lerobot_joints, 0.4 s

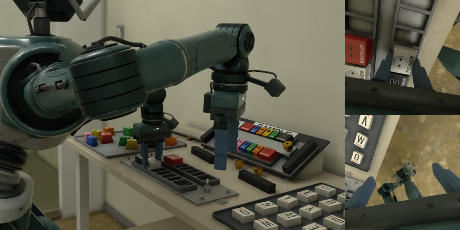R joints 127 75 -112 116 -75 99 72, 370 -345 212, 0 0 -100, -52 -86 0, 110. L joints 66 49 -78 129 -106 95 8, 333 163 41, 0 1 -100, -94 -34 -1, 36. Torso joints 320. Base. Camera 79 -1062 435, 24 95 -19, 97 -24 3
{"right_j1.pos": 127.3, "right_j2.pos": 74.9, "right_j3.pos": -111.7, "right_j4.pos": 116.4, "right_j5.pos": -75.4, "right_j6.pos": 98.6, "right_j7.pos": 72.0, "right_grip.pos": 100, "left_j1.pos": 66.2, "left_j2.pos": 48.9, "left_j3.pos": -78.3, "left_j4.pos": 129.2, "left_j5.pos": -106.4, "left_j6.pos": 95.2, "left_j7.pos": 8.1, "left_grip.pos": 33, "t1.pos": 319.9, "forward.pos": 0.0, "left.pos": 0.0, "turn_left.pos": 0.0}

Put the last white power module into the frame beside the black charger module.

{"right_j1.pos": 127.3, "right_j2.pos": 74.9, "right_j3.pos": -111.7, "right_j4.pos": 116.4, "right_j5.pos": -75.3, "right_j6.pos": 98.6, "right_j7.pos": 72.0, "right_grip.pos": 100, "left_j1.pos": 65.8, "left_j2.pos": 49.1, "left_j3.pos": -78.4, "left_j4.pos": 128.9, "left_j5.pos": -106.4, "left_j6.pos": 94.7, "left_j7.pos": 7.6, "left_grip.pos": 43, "t1.pos": 319.8, "forward.pos": -0.1, "left.pos": -0.2, "turn_left.pos": 0.0}
